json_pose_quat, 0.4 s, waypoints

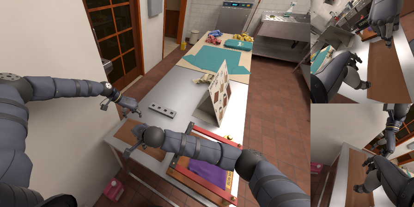R 412 169 125, 7 1 -100, 62 78 5, 46, tips 15 5 124, 15 89 125, 6 43 74, -10 40 66, -21 39 59. L 550 257 128, 2 -6 -100, -22 97 -6, 47, tips 15 -5 125, 15 -89 125, 7 -44 74, -10 -40 66, -21 -40 59. Base. Head 14 45. Camera 130 19 696, 69 17 -71, 24 -97 0
{"right": {"position": [0.412, 0.169, 0.125], "rotation": [0.032, 0.332, 0.943, 0.017], "gripper": 0.046, "thumb": [0.015, 0.005, 0.124], "index": [0.015, 0.089, 0.125], "middle": [0.006, 0.043, 0.074], "ring": [-0.010, 0.040, 0.066], "little": [-0.021, 0.039, 0.059]}, "left": {"position": [0.550, 0.257, 0.128], "rotation": [0.005, -0.113, 0.993, -0.029], "gripper": 0.047, "thumb": [0.015, -0.005, 0.125], "index": [0.015, -0.089, 0.125], "middle": [0.007, -0.044, 0.074], "ring": [-0.010, -0.040, 0.066], "little": [-0.021, -0.040, 0.059]}, "base": [0.000, 0.000, 0.000], "head": [0.244, 0.784]}

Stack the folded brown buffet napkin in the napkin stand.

{"right": {"position": [0.448, 0.205, 0.090], "rotation": [0.001, 0.151, 0.989, 0.000], "index": [0.015, 0.088, 0.125]}, "left": {"position": [0.557, 0.184, 0.090], "rotation": [0.001, 0.126, 0.992, 0.000], "gripper": 0.046, "little": [-0.021, -0.040, 0.058]}}
